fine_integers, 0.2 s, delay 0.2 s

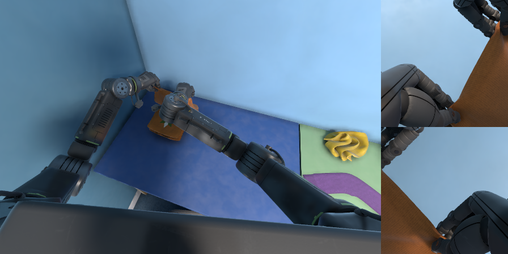R 592 69 1003, 44 -15 -89, 89 -6 45, 1, tips 12 30 104, 18 45 106, 2 44 107, -10 38 102, -23 40 92. L 631 195 1003, 44 -14 -89, -67 61 -42, 0, tips 16 -31 105, 18 -44 106, 4 -42 106, -11 -38 102, -23 -40 92. Base. Head 4 57. Camera 124 8 1496, 54 4 -84, 8 -100 0
59174,6888,100288,20007,18187,3247,121,1178,3024,10446,1839,4450,10623,232,4360,10725,-1003,3797,10194,-2320,3982,9177,63108,19485,100320,-11692,24966,-4532,0,1638,-3082,10482,1810,-4443,10619,405,-4189,10611,-1050,-3801,10208,-2320,-4021,9189,0,0,0,782,10000

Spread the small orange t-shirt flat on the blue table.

59586,4703,104074,20284,17996,3299,0,1872,6809,8158,1450,1855,9229,465,2869,9884,-911,3377,9969,-2334,4005,9174,63515,17392,104111,-11726,25014,-4507,0,1829,-6950,8127,1459,-1776,9174,442,-2977,9893,-1029,-3808,10166,-2311,-4044,9187,6,0,0,780,10000
